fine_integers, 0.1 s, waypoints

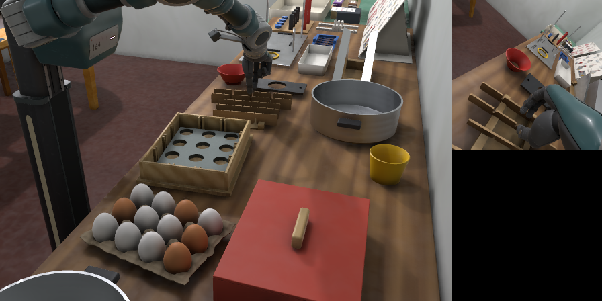R 439 222 67, -1 1 -100, -12 99 1, 20, tips 15 29 124, 23 64 125, 6 64 125, -10 40 66, -21 39 60. Base. Camera 747 -964 566, -27 82 -50, 95 31 0
43856,22174,6665,1840,-31282,-147,1974,1522,2941,12435,2341,6422,12533,603,6407,12519,-980,4017,6631,-2137,3935,5966,0,0,0

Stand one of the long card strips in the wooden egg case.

43856,22174,5665,1874,-31301,-132,1390,1522,3441,12435,2341,5922,12532,603,5907,12519,-986,4029,6643,-2148,3894,6006,-33,-54,1
